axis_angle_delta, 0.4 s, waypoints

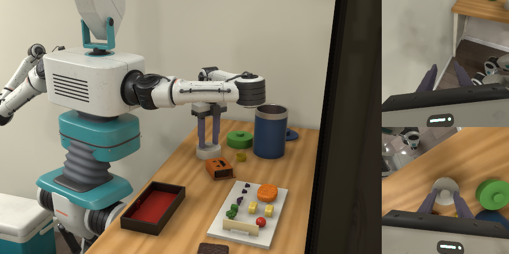R 313 -286 51, 0 0 -100, 94 -34 0, 52. L 301 380 134, 51 -43 -74, -64 -77 0, 52. Base. Camera -935 -1092 707, 76 54 -37, 58 -82 0

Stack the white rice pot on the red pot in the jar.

right position: 0.0 0.0 0.0; rotation: 0.50 -0.86 0.12 0.1; gripper: 1.2
left position: 0.0 0.0 0.0
base: 0.0 0.0 0.0
